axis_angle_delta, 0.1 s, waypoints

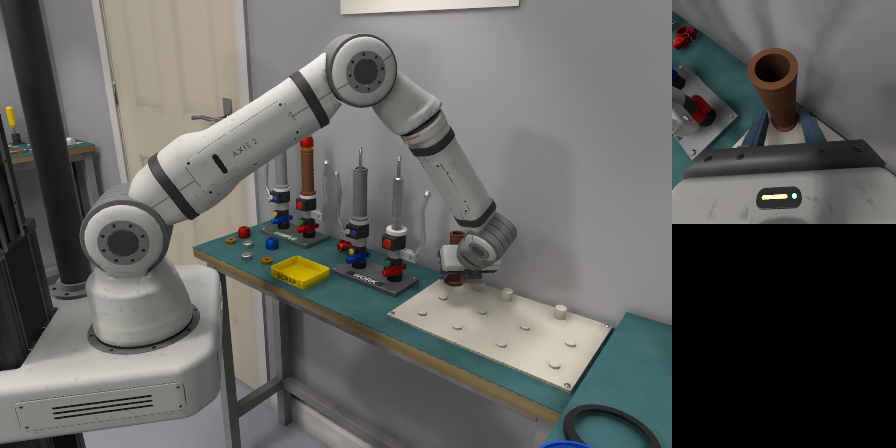R 664 175 25, 9 73 -68, 99 -14 -1, 45. Camera 223 -719 499, 18 92 -35, 98 -20 0

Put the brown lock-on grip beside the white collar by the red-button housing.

position: 0.1 0.5 -0.3; rotation: -0.65 -0.76 0.04 0.4
